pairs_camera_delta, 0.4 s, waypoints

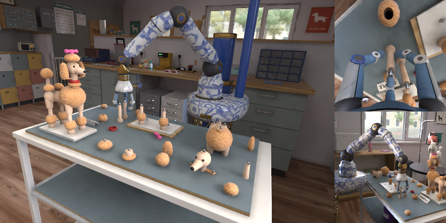R -225 -17 1038, -5 95 31, 7 31 -95, 31, tips 0 -24 147, 20 12 147, -20 12 147. Base. Camera 385, 5 -95 -31

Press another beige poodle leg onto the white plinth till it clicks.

position x=-1 y=+21 z=+7 rotation rx=-0.1 ry=+0.0 rz=+0.2 grip=-13 thumb thumb_x=+0 thumb_y=+8 thumb_z=+0 index index_x=-6 index_y=-3 index_z=+0 middle middle_x=+6 middle_y=-3 middle_z=+0 | base forward=+0 left=+0 turn_left=+0.0
